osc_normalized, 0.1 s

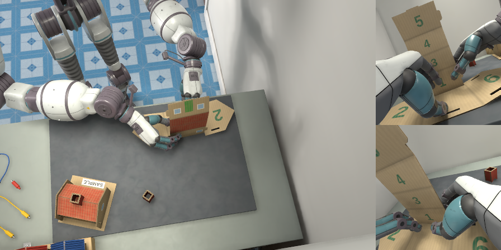R 591 100 918, 24 79 -57, 96 -29 0, 26, tips 21 35 153, 30 81 154, 6 81 154. L 554 178 902, 50 -42 -76, -75 22 -62, 44, tips 21 -23 154, 30 -88 154, 6 -88 154. Base. Camera 979 -133 2147, -29 22 -93, 53 85 3

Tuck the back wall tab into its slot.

[0.004, -0.001, 0.001, -0.009, -0.030, -0.001, 0.61, 0.001, 0.015, 0.001, 0.000, 0.000, 0.000, 0.000, -0.014, -0.001, 0.000, 0.000, 0.000, 0.000, 0.000, 0.000, -0.07, 0.005, 0.018, -0.007, 0.000, -0.022, -0.002, 0.000, -0.024, 0.000, 0.000, 0.000, 0.000]
